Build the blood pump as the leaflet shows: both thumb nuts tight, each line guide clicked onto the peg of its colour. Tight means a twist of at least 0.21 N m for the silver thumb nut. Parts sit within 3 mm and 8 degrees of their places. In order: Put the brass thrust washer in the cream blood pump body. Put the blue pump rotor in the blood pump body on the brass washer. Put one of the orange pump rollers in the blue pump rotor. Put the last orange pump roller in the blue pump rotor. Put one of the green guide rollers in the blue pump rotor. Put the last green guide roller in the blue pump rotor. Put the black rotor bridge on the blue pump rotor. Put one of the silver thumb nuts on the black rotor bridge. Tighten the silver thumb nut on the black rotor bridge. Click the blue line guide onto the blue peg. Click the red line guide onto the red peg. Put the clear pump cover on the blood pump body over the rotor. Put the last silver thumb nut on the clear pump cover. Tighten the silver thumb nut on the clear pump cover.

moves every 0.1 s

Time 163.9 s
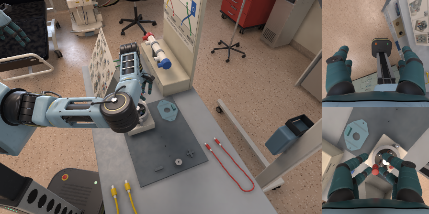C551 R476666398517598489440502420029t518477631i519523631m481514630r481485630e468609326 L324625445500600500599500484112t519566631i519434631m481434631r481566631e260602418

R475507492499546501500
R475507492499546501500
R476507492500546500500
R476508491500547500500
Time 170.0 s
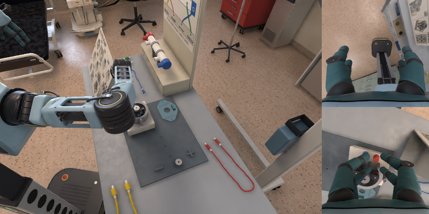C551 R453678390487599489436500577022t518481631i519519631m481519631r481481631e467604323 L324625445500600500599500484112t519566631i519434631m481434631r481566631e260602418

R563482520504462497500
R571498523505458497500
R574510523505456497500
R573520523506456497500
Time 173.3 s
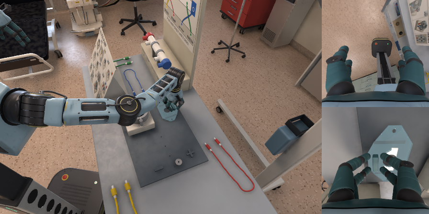C551 R514704410500600500407500463019t518483631i519518631m481518631r481482631e466639352 L324625445500600500599500484112t519566631i519434631m481434631r481566631e260602418

Rt500506500i500495500m500495500r500505500
Rt500505500i500495500m500495500r500505500
R498499499t500506500i500495500m500495500r500505500
Rt500501500i500495500m500495500r500505500
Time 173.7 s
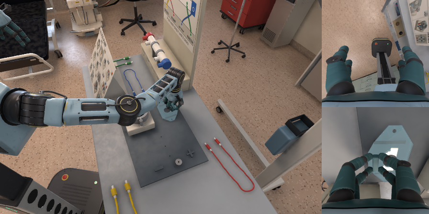C551 R514704410500600500407500463010t518487632i519514632m481514631r481487631e466639352 L324625445500600500599500484112t519566631i519434631m481434631r481566631e260602418

Rt500502499i500498499m500498499r500502499
Rt500507497i500491496m500491496r500509496
Rt500512495i500484493m500485493r500516493
Rt500514494i500480491m500481491r500519491
Ri500480491
R499497499m500481491
R499492499
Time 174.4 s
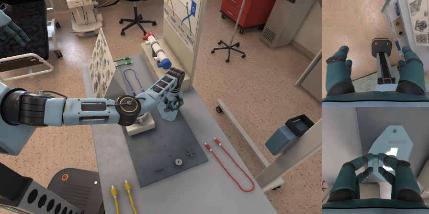C551 R514704410500600500407500463007t518489631i519512631m481512631r481489631e466639352 L324625445500600500599500484112t519566631i519434631m481434631r481566631e260602418

R498484499
R495473498
R491463496
R482455491
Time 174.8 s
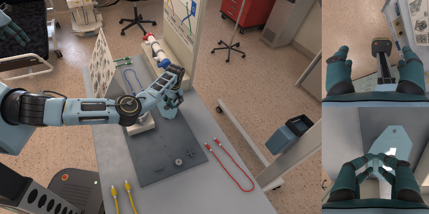C551 R513697410500600500407500463007t518489631i519512631m481512631r481489631e467637349 L324625445500600500599500484112t519566631i519434631m481434631r481566631e260602418

R471451487
R459451482
R449453479
R444461477500499501500
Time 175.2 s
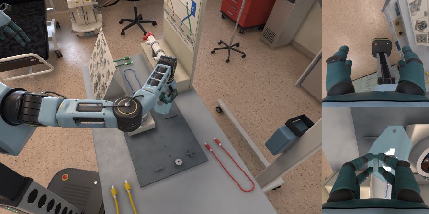C551 R503682406502600501407502464007t518489631i519512631m481512631r481489631e470624336 L324625445500600500599500484112t519566631i519434631m481434631r481566631e260602418

R442470476e496446466
R445482477499499502500e493456473
R450491479e492467478
R457497481e492474483
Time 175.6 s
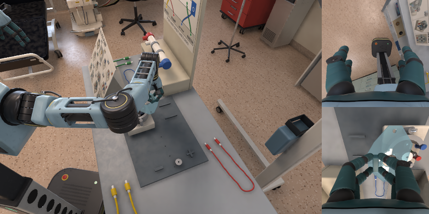C551 R486675400502600500407502462007t518489631i519512631m481512631r481489631e468608326 L324625445500600500599500484112t519566631i519434631m481434631r481566631e260602418

R464499484
R473503488
R482505492
R489505495
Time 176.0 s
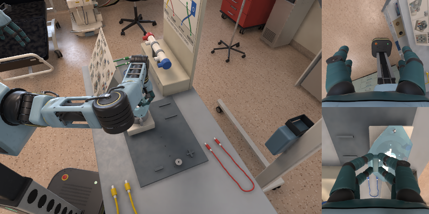C551 R477676396501600500407501462007t518489631i519512631m481512631r481489631e466602322 L324625445500600500599500484112t519566631i519434631m481434631r481566631e260602418

hold
R498501499
hold
hold
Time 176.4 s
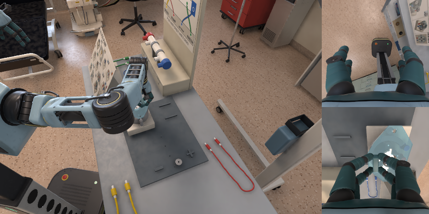C551 R476677395501600500407501462007t518489631i519512631m481512631r481489631e466602322 L324625445500600500599500484112t519566631i519434631m481434631r481566631e260602418

hold
R499499499500500501500
R499501499499500502500
R500503499
R499504499499500502500
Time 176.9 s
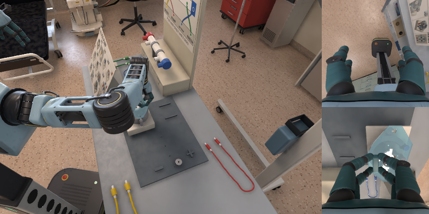C551 R476677395499600499407499462007t518489631i519512631m481512631r481489631e466603322 L324625445500600500599500484112t519566631i519434631m481434631r481566631e260602418

R499505499
R499505499
R499506499
R499506499
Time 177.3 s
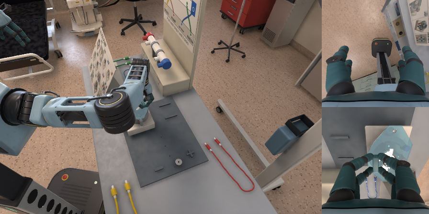C551 R476679395498600499407497462007t518489631i519512631m481512631r481489631e467604323 L324625445500600500599500484112t519566631i519434631m481434631r481566631e260602418

R499506499
R499505499
R499505499
R498505499
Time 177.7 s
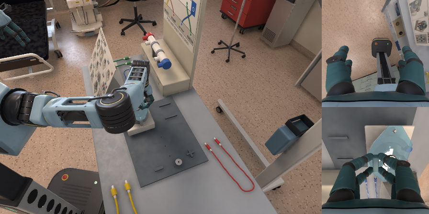C551 R476681395498600499407498462007t518489631i519512631m481512631r481489631e467604323 L324625445500600500599500484112t519566631i519434631m481434631r481566631e260602418

R498506499
R498506499
R499504499
R499502499
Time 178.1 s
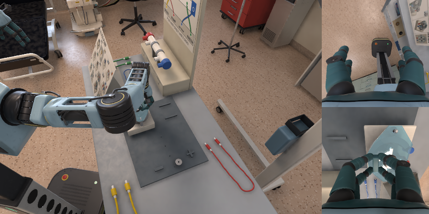C551 R476684395498600499407497462007t518489631i519512631m481512631r481489631e467605324 L324625445500600500599500484112t519566631i519434631m481434631r481566631e260602418

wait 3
Rt500506498i500490496m500490496r500509496
Rt500499500i500499500m500500501r500499500
Rt500498500i500502500m500502500r500498500
Rt500496500i500504500m500504500r500496500
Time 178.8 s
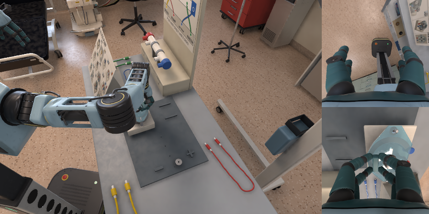C551 R476684395498600499407498462012t518487631i519514632m481514631r481486631e467605324 L324625445500600500599500484112t519566631i519434631m481434631r481566631e260602418

Rt500494500i500506500m500506500r500494500
Rt500494500m500506500
Rt500496500m500503500
Rt500499500i500501500
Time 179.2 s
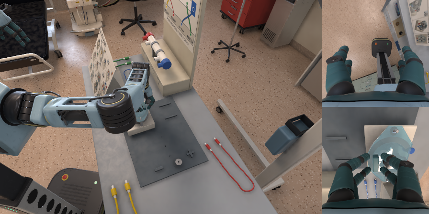C551 R476684395498600499407497462023t518481631i519519632m481519631r481481631e467605324 L324625445500600500599500484112t519566631i519434631m481434631r481566631e260602418

R499495499
R499488499
R500478497500498499500
R502468494500495499500
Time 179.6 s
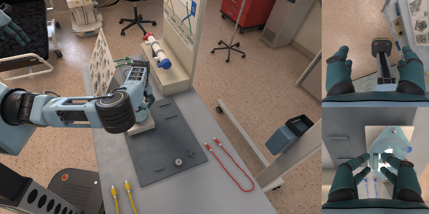C551 R476680395498600499408498462022t518481631i519519632m481519631r481481631e467604323 L324625445500600500599500484112t519566631i519434631m481434631r481566631e260602418

R507465485501487500500
R513470474501477500500
R518482464501468500500
R522495458500462500500
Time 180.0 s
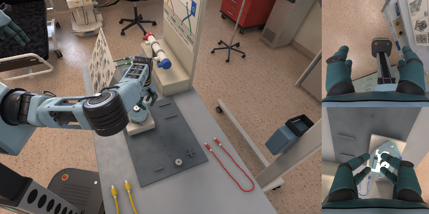C551 R481672387499600499420499440022t518481631i519519632m481519631r481481631e463597317 L324625445500600500599500484112t519566631i519434631m481434631r481566631e260602418

R524504455500459500500
R525509453500457500500
R525512452500457499500
R525513452500456499500
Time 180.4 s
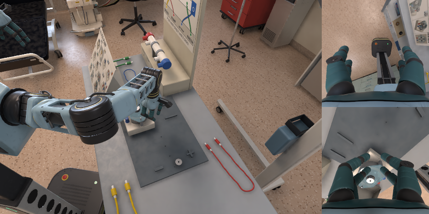C551 R489675373499600499456499410022t518481631i519519632m481519631r481481631e458593309 L324625445500600500599500484112t519566631i519434631m481434631r481566631e260602418

R525514452500456499500
R525515453500456499500
R525517453500457499500e493507482
R525518453500457500500
